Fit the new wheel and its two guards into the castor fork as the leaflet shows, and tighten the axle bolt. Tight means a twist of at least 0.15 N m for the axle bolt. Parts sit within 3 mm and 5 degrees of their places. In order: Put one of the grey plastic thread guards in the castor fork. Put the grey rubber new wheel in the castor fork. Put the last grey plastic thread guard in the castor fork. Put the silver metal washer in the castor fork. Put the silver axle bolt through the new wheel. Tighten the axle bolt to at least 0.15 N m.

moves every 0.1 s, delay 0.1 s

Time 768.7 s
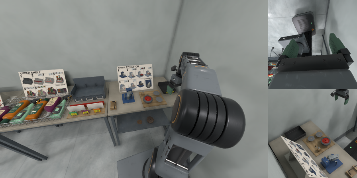C539 R565591359500600500595500531094e534540280

hold
B505500500
B517500500
B533500500
B545500500
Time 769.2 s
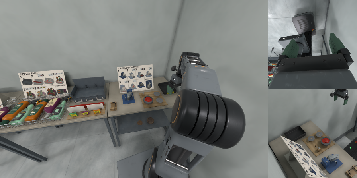C539 R565591359500600500595500531094e535540279

B552500500
B551500500
B545500501
B533500501
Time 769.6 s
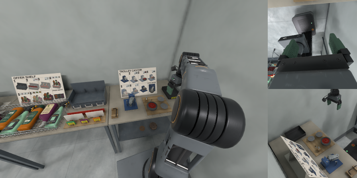C539 R565591359500600500595500531094e535540277

B518500500
hold
hold
hold
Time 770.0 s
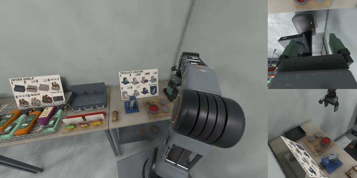C539 R565591359500600500595500531094e534540280

hold
hold
R489507513504500501500
R477515526507499502500
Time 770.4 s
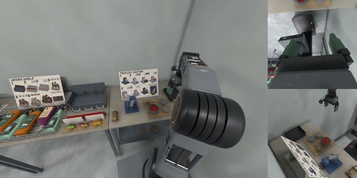C539 R565591359500600501595500531094e534540280

R472519531508499503500
R471519532509499503500
R472518531509499503500
R471518531509499503500
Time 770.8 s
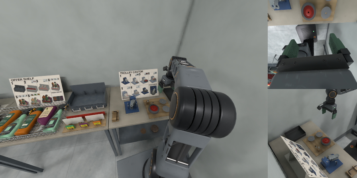C539 R554598371496599511595500532094e534541284

R471519531509499503500
R471519531509499504500
R472518532509499504500
R472517532509499503500
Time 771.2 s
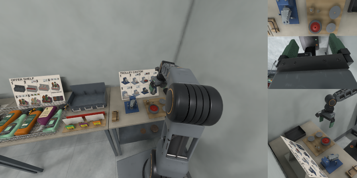C539 R540607386491596525594500534094e534542290

R471517532509499503500
R470518531509499503500
R470518531509499503500
R473516529509499503500
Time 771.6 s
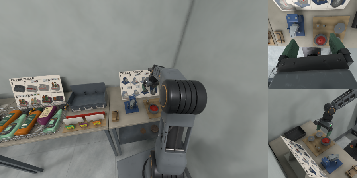C539 R528614399486592536594500535094e532544298

R483510519
R494504507
hold
hold
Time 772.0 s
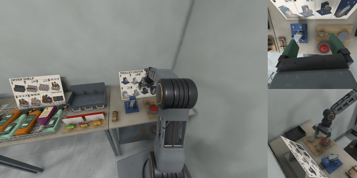C539 R522618405484589542593500536094e531547304

R496510492499498500500
R493521483498496499500
R492525479497496498500
R491524479496496498500
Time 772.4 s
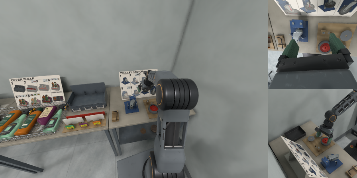C539 R521622402484590540592500538094e530546303

R491523480496496499500
R492523480496496499500
R492524479496496498500
R492524479497496498500
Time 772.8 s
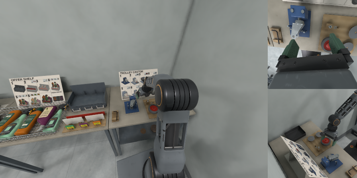C539 R517634392484593533590500544094e529546301

R492523479497496498500
R492523479496496498500
R491524480496496499500
R491524480496496499500
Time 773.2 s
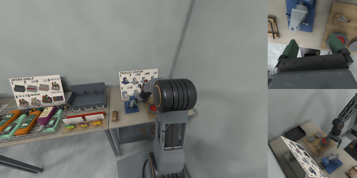C539 R513644383485595528587499550094e528546301

R492523480496496498500
R492522481497496498500
R495514488
hold
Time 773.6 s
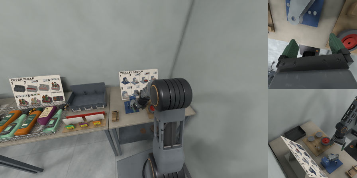C539 R510654374486596523584500554094e526546303

hold
R500500500
R503500501499501500492
R519500503497504499500
R536501505496508498500
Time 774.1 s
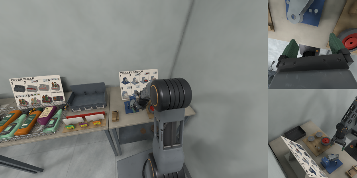C539 R510654374486596522584500554094e526547303

R545501506495510498500
R546501506494511498500
R546501507494511498500
R547501507494511497500
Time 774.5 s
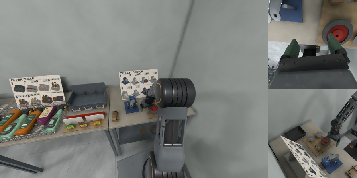C539 R527654377490598517591502542086e531548306

R546500507495511497500
R546500506495511497500
R546501506494511497500
R544501506494510498500
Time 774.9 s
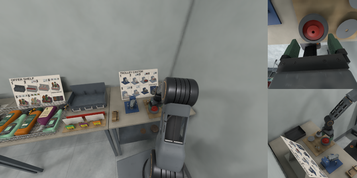C539 R547655380496599510596501527086e538551311

R536503506496507499500
R529506506497505499500
R526507505498504499500
R526507505498503499500
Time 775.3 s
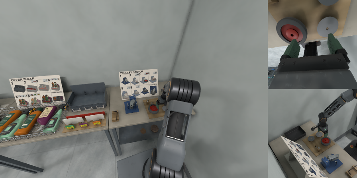C539 R563656383498600503599501515086e544555316

R526507505498503499500
R523507505498503499500
R514505503
hold
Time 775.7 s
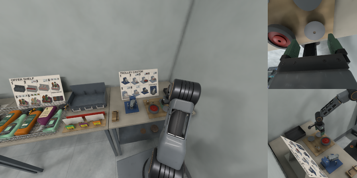C539 R573659385499600500599501511086e550560320

R500500500
hold
R500501500500501500497
R500508500500501500497
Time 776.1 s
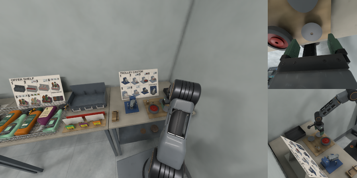C539 R575660385500600500599500510086e550560321

R500516499
R500519499
R500519499
R500515499
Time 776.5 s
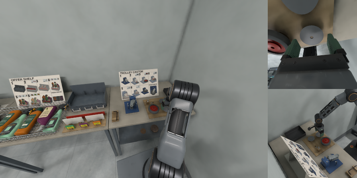C539 R575665385500600500600500509083e551563323

R500511499
R500505500
hold
hold
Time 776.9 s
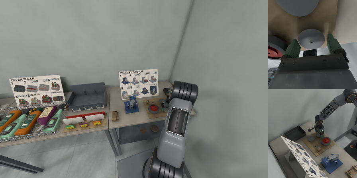C539 R575670385500600500600500509083e552565325

R500500500500500500497
R500500500500500500497
R500500500500500500497
hold
R500500500500500500497
R500500500500500500497
hold
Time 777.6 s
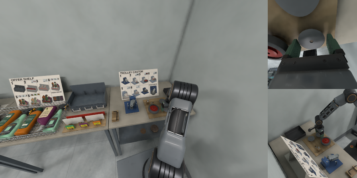C539 R575670385500600500600500509077e552565325

R500500500500500500497
hold
R500500500500500500497
hold
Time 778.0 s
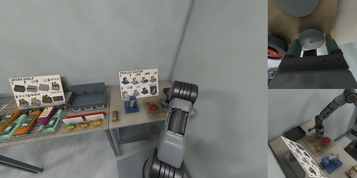C539 R575670385500600500600500509071e552565325

R499500500500500500497
hold
R500500500500500500497
R500500500500500500497
R500500500500500500497
R500500500500500500497
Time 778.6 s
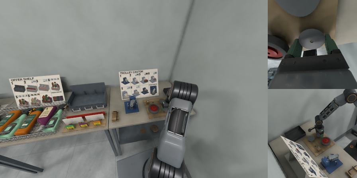C539 R575670385500600500600500509070e552565325

R500500500500500500497
R500500500500500500497
R500499500500500500497
R500495500500500500497
R500489500500500500497
R498483500500500500497
R495478499500500500497
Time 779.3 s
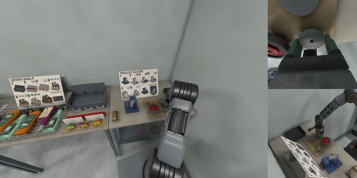C539 R575668385500600500600500509070e551564324

R493477498500500500497
R492478498500500500497
R481486495500500500497
R469495493500500500497
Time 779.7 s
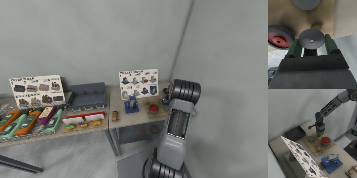C539 R573660384500600500600500509070e549559320

R462499491
R461500491
R462500491
R462500492
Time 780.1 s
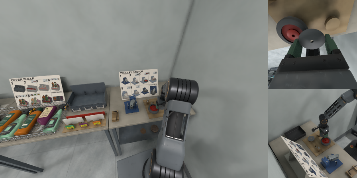C539 R558657380500600500600500509070e542554316

R461500491
R462500491
R462500491
R462499491
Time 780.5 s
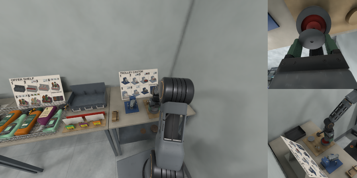C539 R541657376500600500600500509070e535551313

R463500492
R463500492
R463500492
R463500492
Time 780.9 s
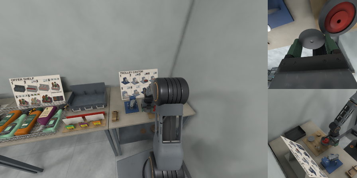C539 R525657372500600500600500509070e529550310

R468502493
R475505495
R477506496
R476506497
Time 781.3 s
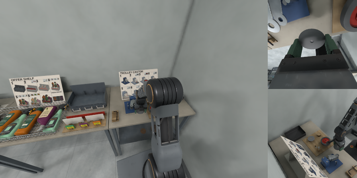C539 R511658369500600500600500509070e523550309

R477506497
R478506496
R478505496
R479505497
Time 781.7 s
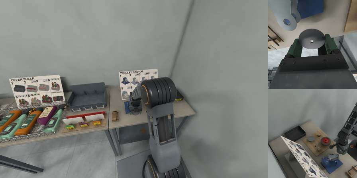C539 R501661367500600500600500509070e519551310

R487503498
R495501499
R500500500500500500497
R500500500500500500497
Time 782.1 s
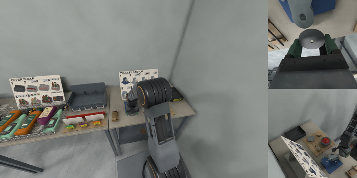C539 R495662366500600500600500509070e516552311

R500500500500500500497
R500500500500500500497
R500500500500500500497
R500500500500500500497
R501500500500500500497
R501500500500500500497
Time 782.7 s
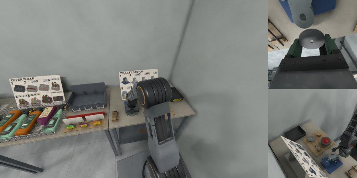C539 R495662366500600500600500509070e516552311

R500500500500500500497
R500499500500500500497
R500500501
R500503505500500500497
R500505510500500500497
R500504512500500500497
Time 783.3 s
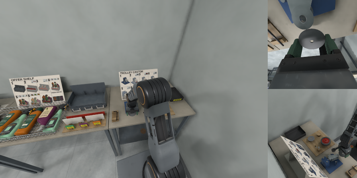C539 R495662367500600500600500509070e516552312

R499502513500500501497
R499501512500500500497
R499501512500500500497
R499501512
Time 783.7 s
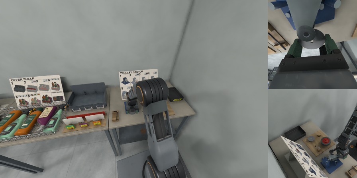C539 R495664373500600500600500509070e515555315

R499501512500500500497
R499500512500500500497
R499500512500500500497
R499501510500500500497
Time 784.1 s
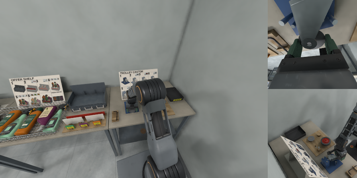C539 R494664378500600500600500509070e515557319

R500501507
R500501505501500500497
R500501504501500500497
R499501503500500500497
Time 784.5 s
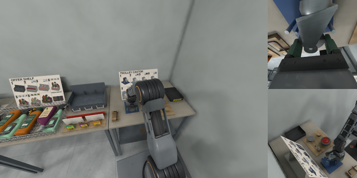C539 R494665381500600500600500509070e515559321

R500500501500500500497
hold
R500500500500500500497
R500500500500500500497
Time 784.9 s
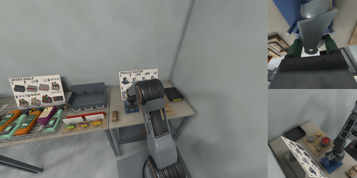C539 R494665382500600500600500509070e515560321

R500500500500500500497
R500499500500500500497
R500500500499500500497
R500500500500500500497
R500500500500500500497
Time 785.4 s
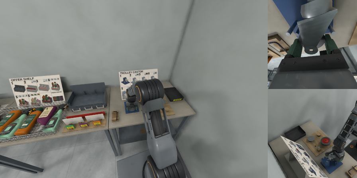C539 R494665382500600500600500509070e514560321

R500500501500500500497
R499501501500500500497
R499501501500500500497
R500501500500500500497
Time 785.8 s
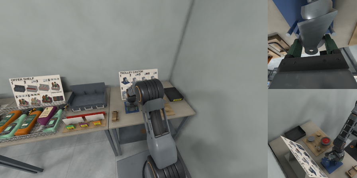C539 R494665382500600500600500509070e514560321

hold
R500500500
hold
R500500500500500500497
hold
R500500500500500500497
R500500500500500500497
R500500500500500500497
R500500501500500500497
R500500501500500500497
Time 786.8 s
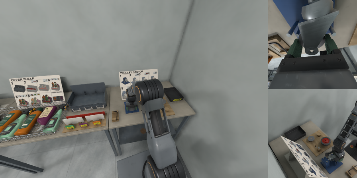C539 R494665382500600500600500509070e514560321

R500500501500500500497
R500500501500500500497
R500500501500500500497
hold
R500500500
hold
hold
R500500500500500500497
R500500500500500500497
R500500500500500500497
R501500500500500500497
R501500500500500500497
R501500501
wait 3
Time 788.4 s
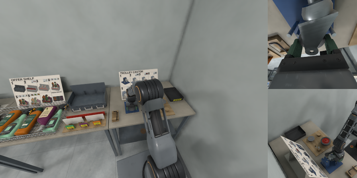C539 R494665383500600500600500509070e514560322

hold
hold
hold
hold
R500500501500500500514
R501500501500500500512
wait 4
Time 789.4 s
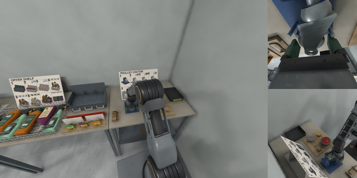C539 R494665383500600499600500509084e514560322

hold
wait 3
R500495496
R500489492
R501484488
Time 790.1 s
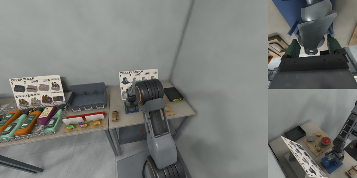C539 R494665382500600499600500509082e515560321

R503481486
R504480485
R503481486
R502489491
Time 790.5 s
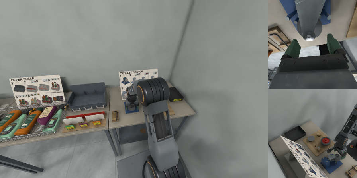C539 R495657377500600500600500509082e517554314

hold
hold
hold
R500499500
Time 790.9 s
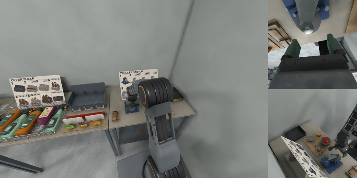C539 R496654374500600500600500509082e518552311

R500494500e500495500
R500487500e500486500
R500479500e500479500
R500476500e500477499
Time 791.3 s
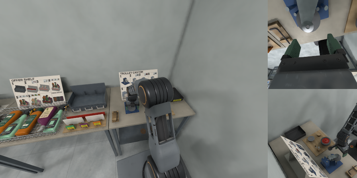C539 R496654374500600500600500509082e518551311

R500476500e500478499
R500480500e500479500
R500488500e499485502
hold
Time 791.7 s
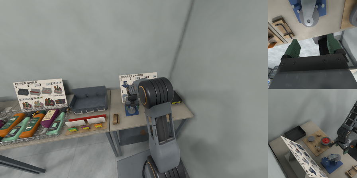C539 R496653374500600500600500509082e518552311

hold
hold
hold
hold
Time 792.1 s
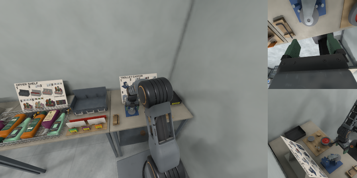C539 R496654374500600500600500509082e517552311

R505502501505504501460
R510506501510509503460
R513507501512511504460
R512507501511511504460
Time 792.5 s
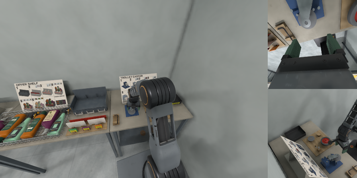C539 R498656375497600509600503501076e519551310

R511507501511511505462
R512507501511511505500
R513506501511511505500
R512506501511511505500
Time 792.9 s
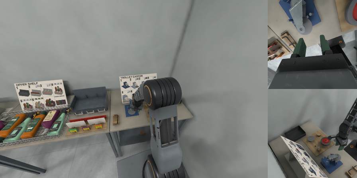C539 R503659375493596526598511485040e521549307

R512507500511511505500
R512507500510511505500
R512506500510511506500
R513506500511511506500
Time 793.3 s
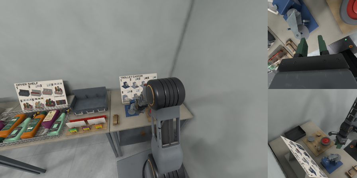C539 R509662375491590542593522472034e523548306

R513507499511511507500
R513507499511512507500
R512507499511512507500
R513507499510511507500
